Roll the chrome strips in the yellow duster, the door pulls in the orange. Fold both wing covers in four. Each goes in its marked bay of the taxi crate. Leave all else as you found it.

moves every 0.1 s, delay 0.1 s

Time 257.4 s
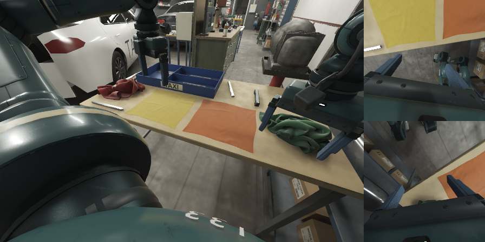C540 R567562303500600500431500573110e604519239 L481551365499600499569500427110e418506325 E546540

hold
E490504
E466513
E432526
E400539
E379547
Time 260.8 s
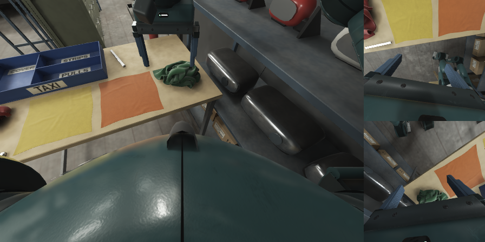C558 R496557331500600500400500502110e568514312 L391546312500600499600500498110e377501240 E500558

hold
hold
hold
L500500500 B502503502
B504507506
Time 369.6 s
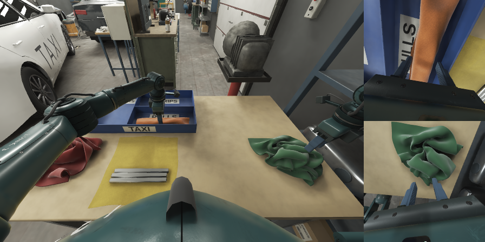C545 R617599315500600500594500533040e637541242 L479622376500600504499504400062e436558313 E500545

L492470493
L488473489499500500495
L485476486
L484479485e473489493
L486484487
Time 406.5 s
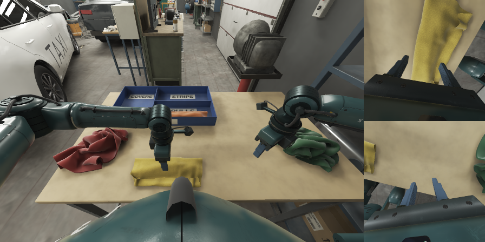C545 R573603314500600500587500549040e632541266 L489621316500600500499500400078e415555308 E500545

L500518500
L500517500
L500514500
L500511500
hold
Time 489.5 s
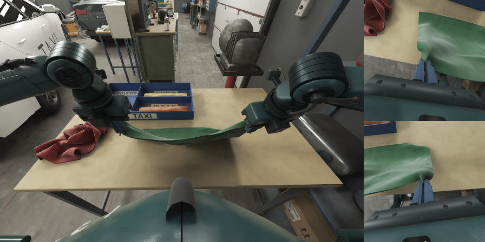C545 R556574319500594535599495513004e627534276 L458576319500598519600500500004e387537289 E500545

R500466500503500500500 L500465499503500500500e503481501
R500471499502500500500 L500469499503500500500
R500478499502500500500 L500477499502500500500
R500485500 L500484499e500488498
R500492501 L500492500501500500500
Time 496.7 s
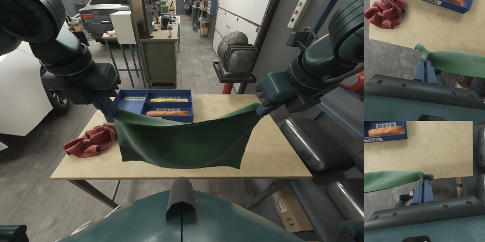C545 R556560316500593537599495513004e626528275 L458561316500598521600500500004e388529289 E500545

R503516474489501500500 L502517475490501500500
R503519472488501500500 L502520473489501500500
R503524473487500500500 L502524475489500500500
R502527477488500500500 L501527479490500500500
R502530484491500500500 L501530486492500500500
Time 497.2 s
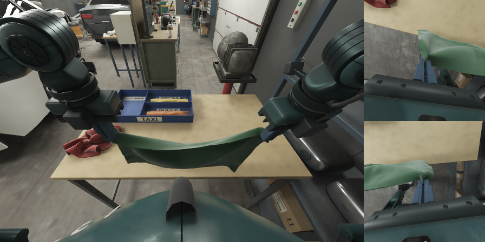C545 R558572301500599516599498513004e629533272 L459573302500600501600500499004e387535288 E500545

R501532489494500500500 L501532492495500500500
R501533494496500500500 L501533496496500500500
R500533498497500500500 L500533499497500500500
R500533500497500500500e499509501 L500534500497500500500
R500533500496500500500 L499533501497500500500
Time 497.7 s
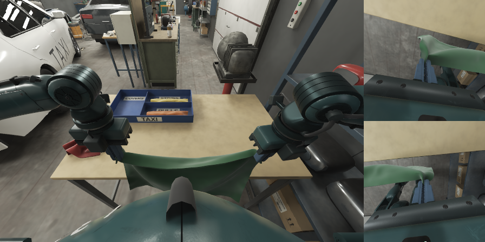C545 R558590298500600507599499513004e629539271 L459591299500600493600500499004e386543288 E500545

R500533502496500500500 L499533503496500500500e502513500
R500532504497500500500 L500532505496500500500e502511501
R500530510498500500500 L500530511
R500527516498500500500 L500527517499500500500
R500523523500500500500 L500522523
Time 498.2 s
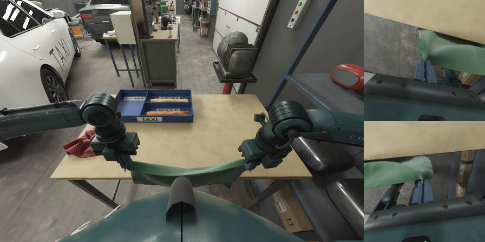C545 R558606301500600501599499513004e628544273 L459606303500599488600500499004e387549288 E500545

R501518528 L499517528501500500500
R501513530502500500500 L500513530502500500500
R500510532503500500500 L500510532502500500500
R500509533 L500508533502500500500
R500508533502500501500 L499508533503500500500
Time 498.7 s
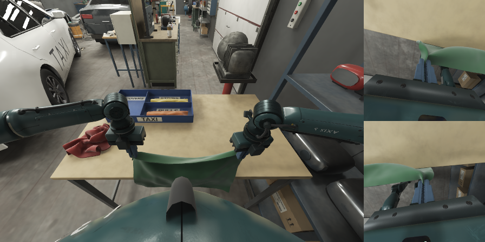C545 R559614319501600503599499513004e623549281 L459615320500599489600500499004e392553293 E500545

R500507533503500501500e492500511 L499507533503500500500
R500507534504500500500 L500506533503500500500e510498510
R500506535504500500500 L500505534504500500500
R500505534504500500500 L500504534505500500500
R500504534505500500500 L500504534505500500500
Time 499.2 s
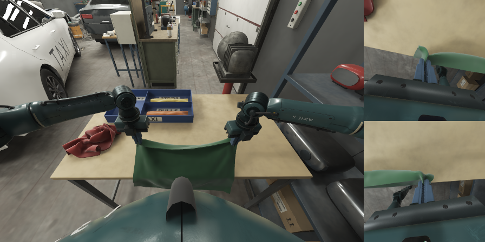C545 R559618337500600509599499513004e618550287 L459618338500600495600500499004e398554298 E500545

R500503535506500500500 L500504534505500500500
R500503535506500500500 L500503534505500500500
R500504535505500500500 L500503534505500500500
R500504534505501500500 L500504534505500500500
R500505534506501500500 L500505534506500500500
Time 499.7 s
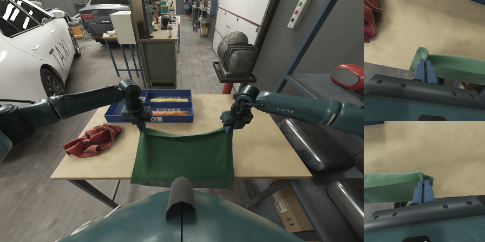C545 R559620354500599517599498513004e613551292 L460620355500600503600500499004e404555302 E500545

R500507534506500500500 L499506534506500500500
R500508534506500500500 L500508533506500500500e516501508
R500508530506500500500 L500509530507500500500e515501508
R500507526506500500500 L500508526507500500500
R500506519505500500500 L499506518505500500500
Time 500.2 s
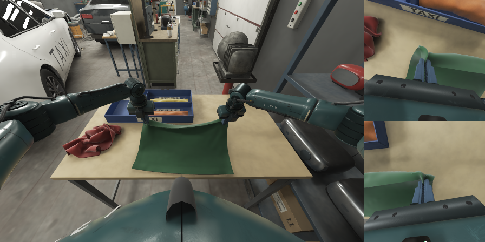C545 R559624371500596526599496512004e605554298 L460625372500599513600500499004e413556307 E500545

R500504513504500500500 L500504513503500500500
R500502507 L500502507
R500501502
hold
hold
hold
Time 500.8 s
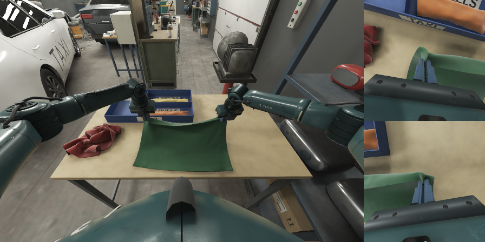C545 R559626376500595531599496512004e602556300 L460626377500599517600500499004e416558308 E500545

R500503501 L499504501
R501508503500501500500 L498508503
R501514504500503501500 L498513505
R501517502501503501500 L497515505
R501516492501503501500 L496516497501500501500
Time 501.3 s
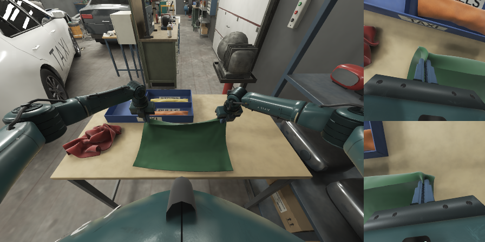C545 R559631377500595531600497509004e601559300 L459631379500599517600500499004e419560308 E500545

R501512482502502501500e512501492 L496514487
R502507475 L496509479
R501502474502500500500 L497503476
R501502473 L497502475
R501503473 L498503474
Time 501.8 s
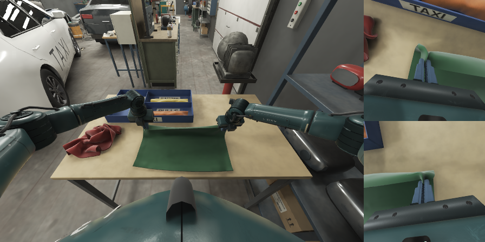C545 R560634366500594534600497507004e607559296 L457635370500598518600500499004e412562305 E500545

R501503473 L498503474499500500500e484499491
R501504473 L498504474498500500500e486498492
R501505473 L498504475e487499492
R501505473 L499505475
R501506473 L498506475498500501500
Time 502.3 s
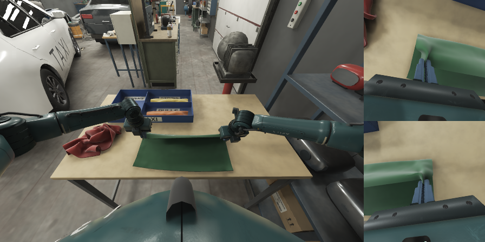C545 R560636350500594534600497508004e615559288 L456637354500599516600500499004e402562298 E500545

R501507474 L498507475
R501509474 L499509475498499500500
R501510475 L499511476498499500500
R501512476e507502491 L499513477497500500500
R501514477e505502493 L498515478
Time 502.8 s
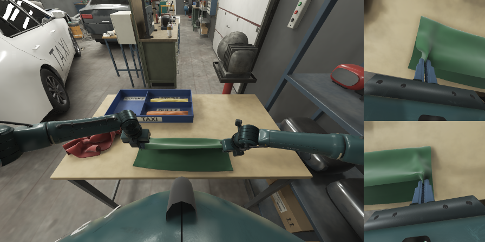C545 R560641338500594534600497507004e619561283 L456641342500599513600500499004e398563295 E500545

R501516478 L498517480497500501500
R501517479 L499518480497500501500
R501517483 L499517484498500500500
R501517486 L499516487498500500500
R501514490 L499513492
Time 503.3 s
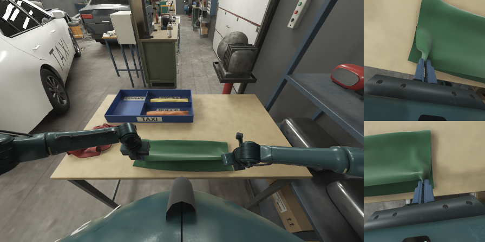C545 R560649327500594534600497507004e620564279 L456650332500600509600500499004e396567291 E500545

R501509495 L499510495
R500505498
L499502500
hold
hold
R501501499 L499501500499500501500
